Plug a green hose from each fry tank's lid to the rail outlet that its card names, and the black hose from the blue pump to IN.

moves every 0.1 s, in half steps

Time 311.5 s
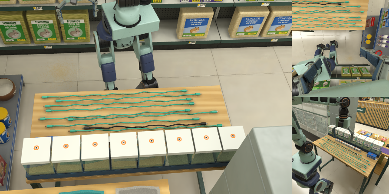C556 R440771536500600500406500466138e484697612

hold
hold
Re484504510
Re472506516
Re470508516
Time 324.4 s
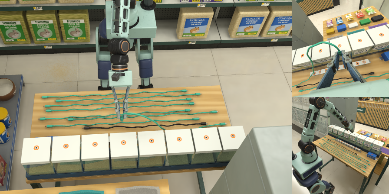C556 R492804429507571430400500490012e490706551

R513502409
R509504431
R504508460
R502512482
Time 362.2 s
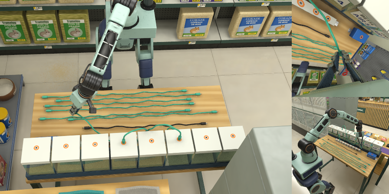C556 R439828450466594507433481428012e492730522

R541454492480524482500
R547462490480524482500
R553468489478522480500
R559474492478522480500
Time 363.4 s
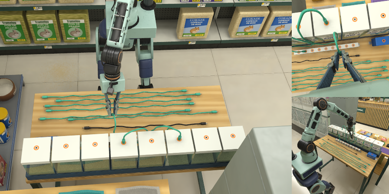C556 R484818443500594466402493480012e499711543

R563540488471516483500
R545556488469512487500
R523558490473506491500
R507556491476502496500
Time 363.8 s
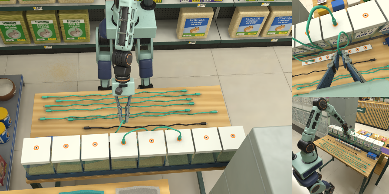C556 R495828440505585447400500490012e496711543

R501556494480500498500
R501556494480500498500
R501552490478498498500
R503542490480498496500
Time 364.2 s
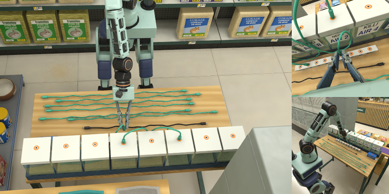C556 R495841439505576435400499491012e475718535

R505526492486498497500
R504514496492500499500
R502508500496500500500
R500504500
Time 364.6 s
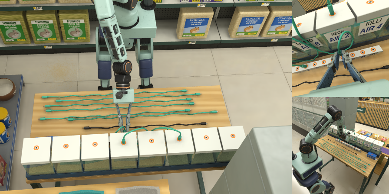C556 R495845438506571430400500491012e467724532

hold
hold
R500518498
R498534496
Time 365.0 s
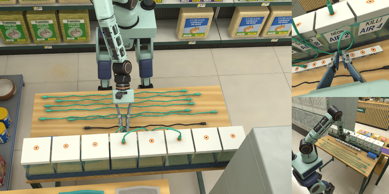C556 R495846438506571430400500491012e466725531

R500540496
R500534500e480532482
R500526502e481524488
R498518500e491516491
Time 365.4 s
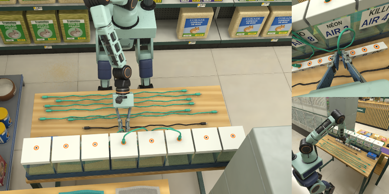C556 R495853437506571430400500491012e463731527

R500520502502498500500
R500526502506500501500
R500536504508500499500
R499546506510500499500
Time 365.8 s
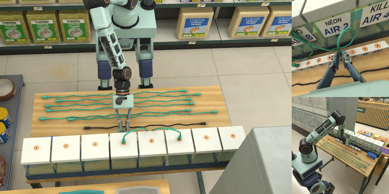C556 R495856437507571430400500490012e462733525

R499552508512500499500
R499550508
hold
R499548508
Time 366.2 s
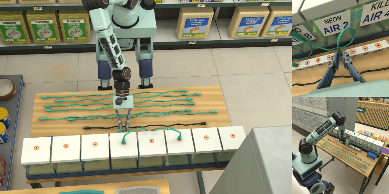C556 R495857437507570429400500490012e462735524

R499532506512500499500
R500514504508500501500
R500504502504500500500
R500496500500500500500
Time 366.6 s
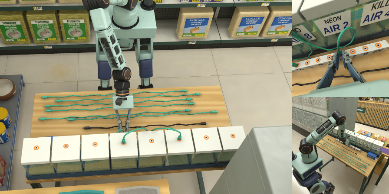C556 R495857437507571430400500490012e462733525

hold
R500494500
hold
hold
R500494500498500500511
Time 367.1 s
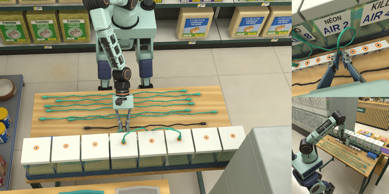C556 R495857437507571430400500490012e463733525

hold
hold
hold
R499498510502500500500
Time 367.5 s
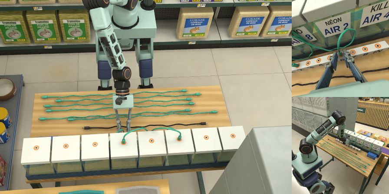C556 R495856437507570429400500490023e462733526

R497486528
R495470550502498502500
R491456573504494504500
R490448587505494507500e506430569
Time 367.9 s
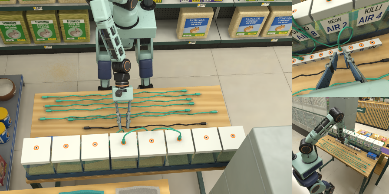C556 R494850448507572431401498488024e463724533

R489446593505494507500e515426580
R486450585509490511500e528430583
R479460568514484517500
R474476546520480522500
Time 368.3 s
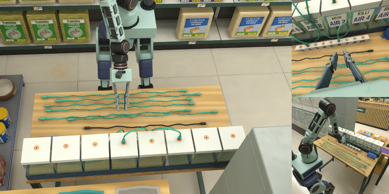C556 R491839466506577436402491480024e468709550

R472494519522480524500
R472502501522478524500
R472502495522478524500
R470502495520478524500
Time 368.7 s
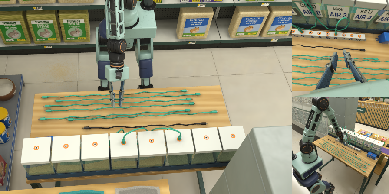C556 R484838468501586450410479462024e483705553

R470502495520478526500
R468504495520478526500
R470502495520478526500
R468502497520478526500
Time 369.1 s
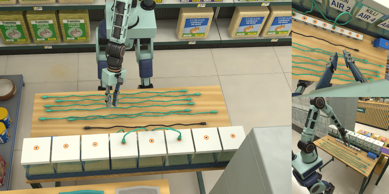C556 R478839467492592462422471444024e497707549

R468502497520478526500
R470504495520480526500
R470504495520480526500
R470504495520478524500
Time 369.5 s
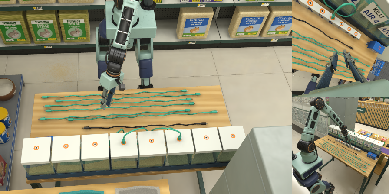C556 R472839466479594474439467428023e506711544

R470504497520478524500
R470506497518478524500
R472508495518478526500
R468510495520478526500
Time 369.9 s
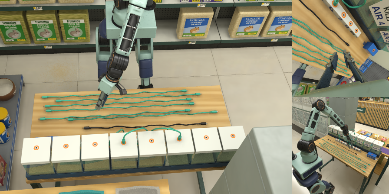C556 R465840466466593484459469414024e512717538

R468514495520478524500
R468518497520478524500
R468522497520478524500
R468526497520478526500
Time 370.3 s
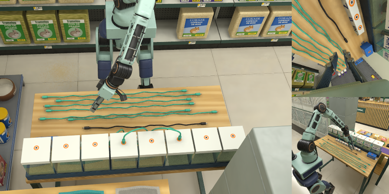C556 R458844465452587491479478405024e517725532

R466528495518478524500
R466530495518478524500
R466532495520478526500
R470530495518480524500
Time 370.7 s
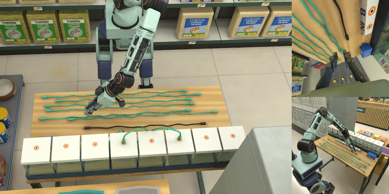C556 R451850464438578494498491400023e524736525

R474524498514482519500
R480518498511486513500
R488510499505492509500
R494506499502496504500
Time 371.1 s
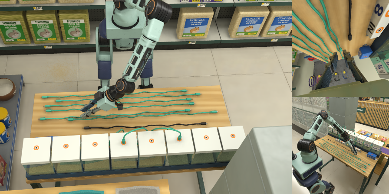C556 R446854463430571494508499400024e528744522

hold
hold
R498500500
hold
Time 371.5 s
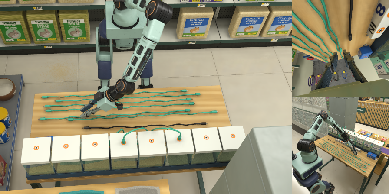C556 R446855463430571493509500400024e528744522

R500500500502500500500
hold
hold
R484504498500500500497
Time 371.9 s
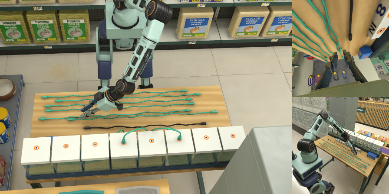C556 R446855463430571494509501400023e528744522

R466508495500500500490
R449512491
R437516488498498500490
R429518487
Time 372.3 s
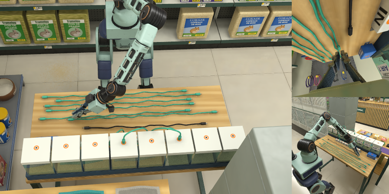C556 R434858461430571493510500400006e522747518

R431520487500498500493
R445524491
R460530494
R480530496
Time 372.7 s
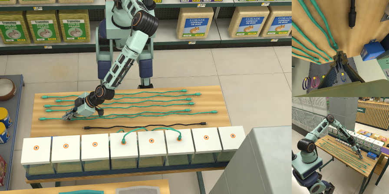C556 R423862459430571493510501401000e514752512

R494524497498500500518
R500514504
R499506508500500500534
R499500508
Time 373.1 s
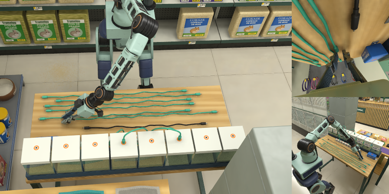C556 R422866460430571493510500401020e514755511

R501502510
R505502509
R512502503
R520502502
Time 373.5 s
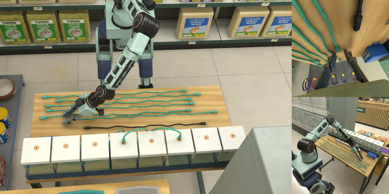C556 R423866461430571493510500401034e515754512

R524502504500500500497
R526500504
R528500503500500500496
R528500501
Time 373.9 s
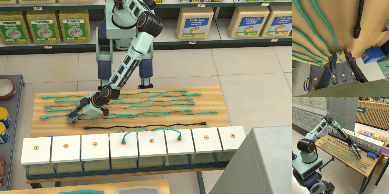C556 R430866462430571493510500401030e519754513

R524500502500500500497
R514502501
R502506500
R500506500
hold
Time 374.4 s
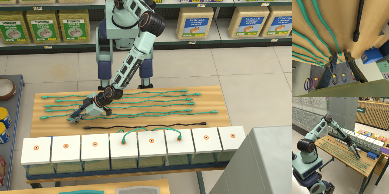C556 R432866462429570493510500401027e521754514

R500506500500500500490
R500506500500500500490
R500506500500500498477
R500504498
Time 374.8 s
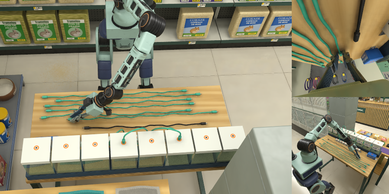C556 R432866462429570493510500401017e521754514

hold
R500504498500500500500
hold
hold
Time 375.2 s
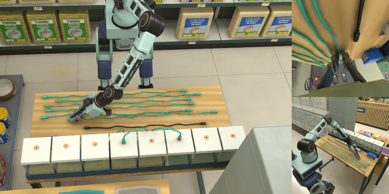C556 R432866462429570493510500400012e521754514

hold
hold
R500484498
R500460498
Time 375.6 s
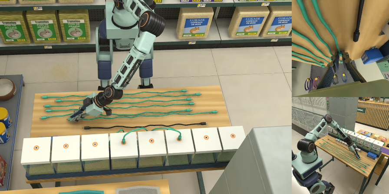C556 R432865462430571493510500401012e521753514

R502432498496504496500
R507416495493508491500e481428530
R511430493489514485500
R515456489484520480500
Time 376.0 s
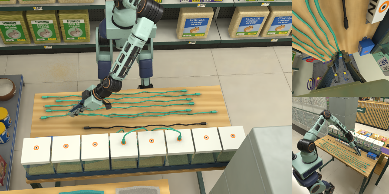C556 R434850461434575493505494400012e517739520

R517472488482522478500
R519474486482522476500
R519474486480522474500
R517474488480522476500
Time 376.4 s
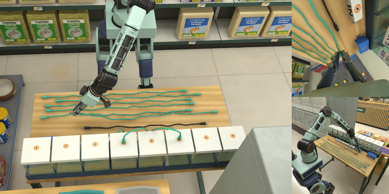C556 R438844458446584492486481403012e508730524

R517474488480522476500
R519474488482520476500
R519474488482520476500
R519474488480522476500
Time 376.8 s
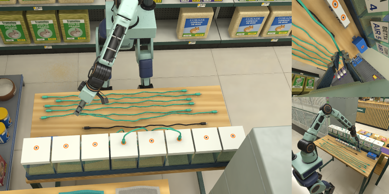C556 R442838456460591486467472410012e500723529

R519474486480522476500
R517474488480520476500
R517474488480520476500
R517472488480522476500
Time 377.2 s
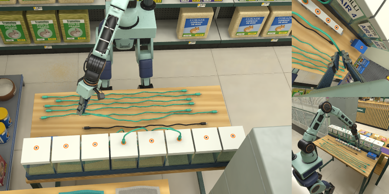C556 R446833453473594478447466422012e494717534

R519474486482522474500
R519474488482522474500
R517472488480522476500
R517472488480522476500
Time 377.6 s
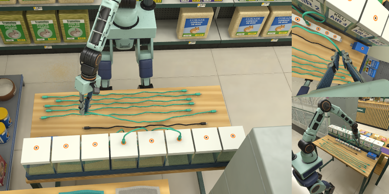C556 R450827450486594468430468437012e488713540

R517474488480522476500
R517474488480520476500
R517472488480520476500
R517472488482522476500
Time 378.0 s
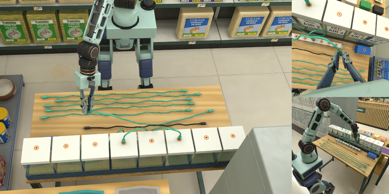C556 R454821447496589455415473454012e483709546

R517472486482522476500
R519474488480522476500
R517474488480520476500
R517472488480520476500
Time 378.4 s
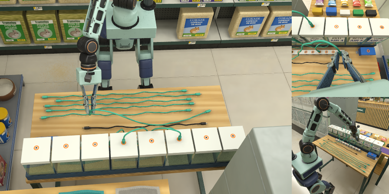C556 R458815444503582443405484472012e479706552

R518472484482520476500
R519474474482520476500
R519482444486516481500e486512483
R516490413489512487500e499526452
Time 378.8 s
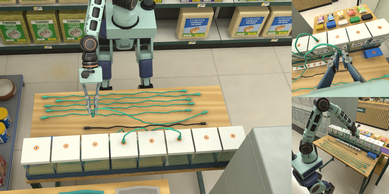C556 R461810438507573432401497487012e474707553

R518498393
R514502393496502498500
R511502409
R507504428
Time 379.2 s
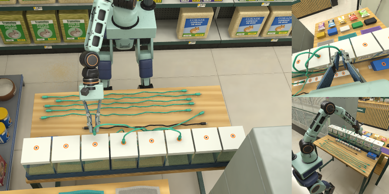C556 R464810416508571430401501490012e478715538

R504506458
R500510482
R498508496
hold
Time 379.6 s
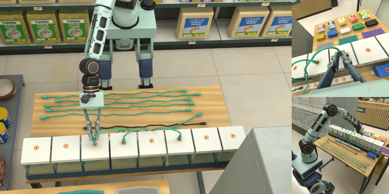C556 R465812410507571430401500490012e479719533

hold
hold
R502512500500502500500
R502522502
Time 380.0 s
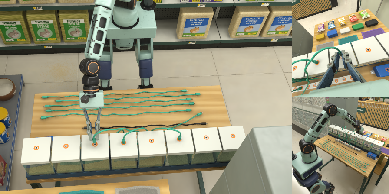C556 R465812410507571430400500490012e478719533

R502522502
R498516500
R500520500502500500500
R500530500506500501500
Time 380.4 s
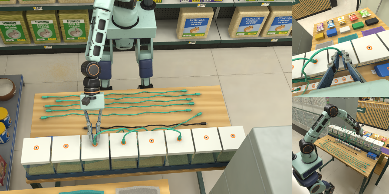C556 R465816410507570429400500491012e476721532

R500542502508500499500
R500554502510500499500
R500560504
R499558506514500499500
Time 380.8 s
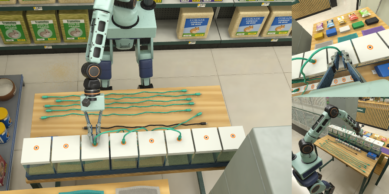C556 R465818410506570429400500491012e476722531

R499560506
R499556506
R500540504510498499500
R500520504506498499500
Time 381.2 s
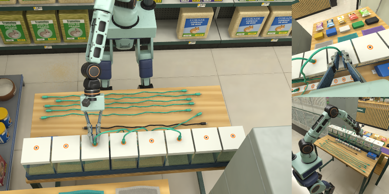C556 R465818410506571430400500491012e476722531

R500508502502500500500
R500500502500500500500
R500498502
hold
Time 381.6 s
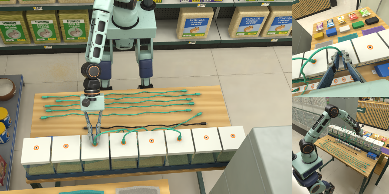C556 R465818410506571430400500491012e476721532

hold
R500498502500500500512
hold
hold
hold
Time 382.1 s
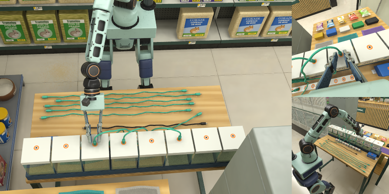C556 R465817410506571430400500491024e476721532

R499500510
R497496528502500500500
R495490554502502498500
R492484580504502496500e493456556
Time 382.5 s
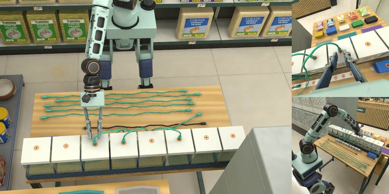C556 R465817416506571430400500491024e474717536

R489482597506502497500e498450568
R490482602506502497500e499452572
R492486606506504497500e509454575
R498486608509506495500e523458575
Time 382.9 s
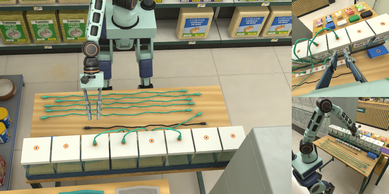C556 R462813438506574433400503494024e474707552

R519492596515508493500e543466558
R543504574523512488500
R566514550530516485500
R573520533532518485500
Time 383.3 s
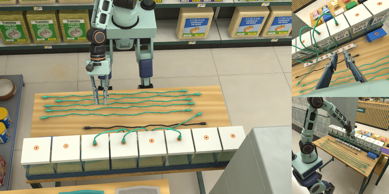C556 R471813455507582443401512504024e485701561

R572518521530518485500
R577520517530518485500
R577520517530518485500
R577520519530518485500
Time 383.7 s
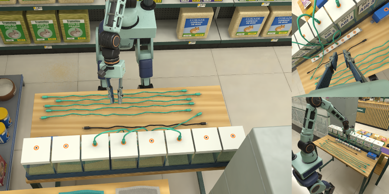C556 R485816459510590459404519518024e494703557

R577520519530518485500
R575520519530518485500
R579520520530518483500
R579518519528518483500
